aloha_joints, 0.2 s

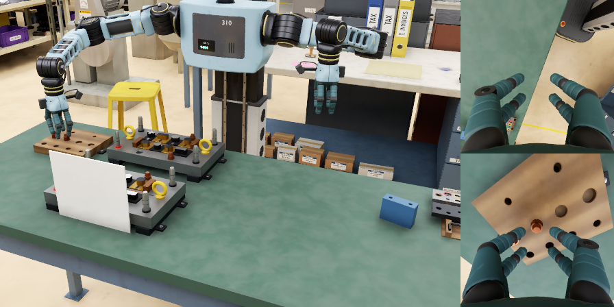R joints 65 69 -74 86 -98 81 136, 483 -424 63, 1 0 -100, 50 87 0, 36, tips 19 -25 131, 19 26 131, -19 26 131, -19 -25 131. L joints 117 107 -101 128 -87 106 -140, 308 422 219, 0 1 -100, -95 -30 0, 38, tips 19 27 131, 19 -27 131, -19 -27 131, -19 28 131. Torso joints 743. Base. Camera 1655 651 717, -84 -33 -44, -37 93 1
[2.045, 1.864, -1.766, 2.238, -1.520, 1.858, -2.439, 0.34, 0.019, 0.027, 0.131, 0.019, -0.027, 0.131, -0.019, -0.027, 0.131, -0.019, 0.028, 0.131, 1.127, 1.207, -1.299, 1.505, -1.718, 1.408, 2.381, 0.32, 0.019, -0.025, 0.131, 0.019, 0.026, 0.131, -0.019, 0.026, 0.131, -0.019, -0.025, 0.131, 0.743, 0.000, 0.000, 0.000]

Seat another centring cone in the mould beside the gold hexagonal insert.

[2.046, 1.864, -1.766, 2.238, -1.520, 1.859, -2.439, 0.35, 0.019, 0.027, 0.131, 0.019, -0.028, 0.131, -0.019, -0.027, 0.131, -0.019, 0.027, 0.131, 1.106, 1.196, -1.319, 1.485, -1.726, 1.366, 2.377, 0.31, 0.019, -0.025, 0.131, 0.019, 0.026, 0.132, -0.019, 0.026, 0.131, -0.019, -0.025, 0.130, 0.743, 0.000, 0.000, 0.000]
